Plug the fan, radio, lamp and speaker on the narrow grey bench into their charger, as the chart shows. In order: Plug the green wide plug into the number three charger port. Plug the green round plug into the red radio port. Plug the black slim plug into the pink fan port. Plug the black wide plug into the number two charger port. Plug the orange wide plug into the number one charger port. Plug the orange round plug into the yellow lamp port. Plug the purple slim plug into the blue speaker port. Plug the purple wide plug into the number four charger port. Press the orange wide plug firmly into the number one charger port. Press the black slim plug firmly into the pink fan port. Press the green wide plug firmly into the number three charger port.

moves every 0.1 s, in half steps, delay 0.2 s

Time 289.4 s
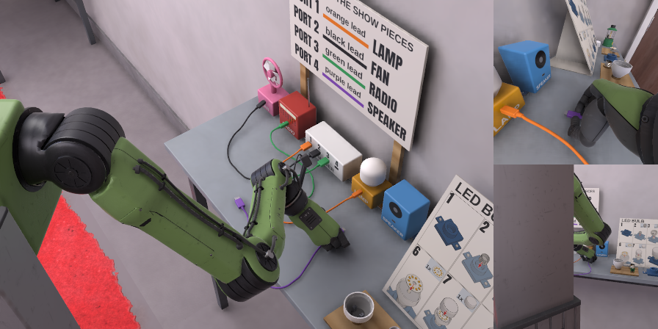C548 R530785446537590523554500416001t518534606i519558608m506544567r490540559e484722388

R500468500498500496500t500504498i500495497r500501498
R499460501498500493500t500503498i500496497m500501498r500501499
R497452500497500492500r500502499
R499458499i501496498
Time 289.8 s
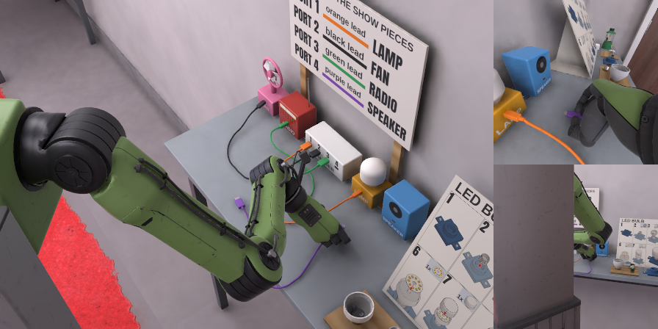C548 R530780446539589522554498416001t518534606i519557608m506544564r490541557e486721387

R500478500498500496500
hold
hold
hold
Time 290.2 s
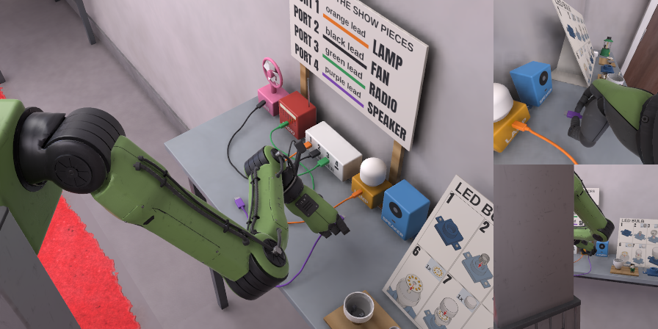C548 R530774447542588521554495416002t518534606i519558608m506545563r490543556e488719387

B500500495
B500500481
R500500497 B500500463
B500500453
B500500455
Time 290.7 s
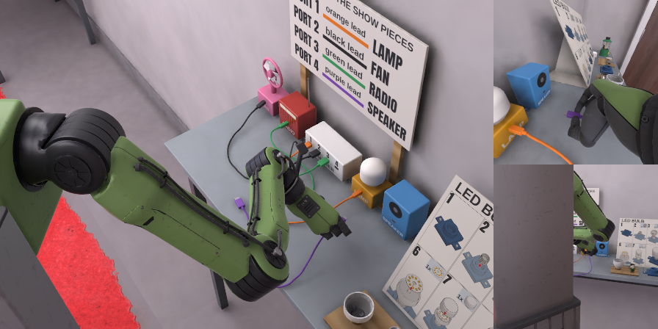C548 R532774442543588519550494414002t518534606i519558608m506545563r490543556e488719381

R500500500 B500500468
hold
R499500504
hold
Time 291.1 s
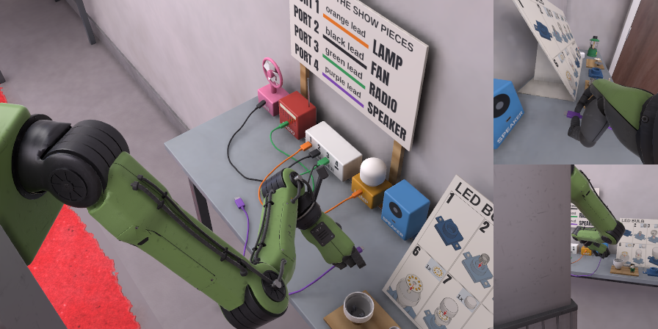C548 R537774424545588515540495409002t518534606i519558608m506545563r490543556e487719371

hold
hold
R512498515503498499500
R524498533504494501500t501505498i501493496m500500501r500499501
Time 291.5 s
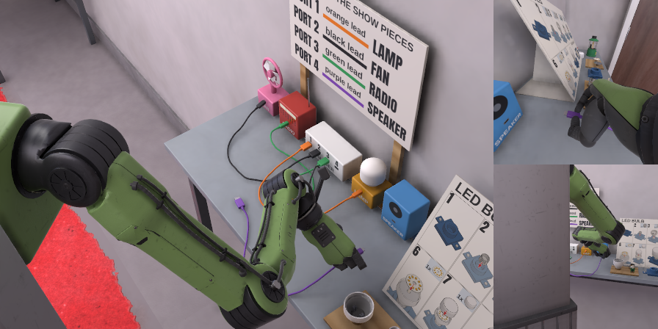C548 R537774425545588515541495409002t518534606i519558608m506545563r490543556e487719372

R538498549509492501500t501508496i501491494
R545500556511492502500m500501500
R548504555511492502500t501511495i502489494r500501499
R545510548509492504500t502513494i503487493m500500499
